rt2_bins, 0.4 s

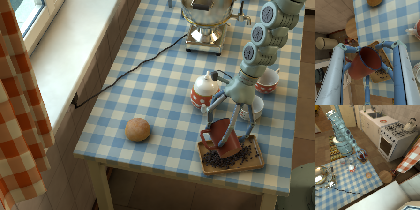R 470 192 131, 31 27 -91, -86 -34 -39, 89, tips 0 -42 195, 48 -16 191, 26 35 193, -39 54 194, -60 -19 194. Camera 426 1165 1327, 16 -65 -74, -98 -19 -4

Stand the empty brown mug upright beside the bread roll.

0 155 120 131 81 95 137 151 128 128 128 128 128 128 128 128 128 128 128 128 128 128 128
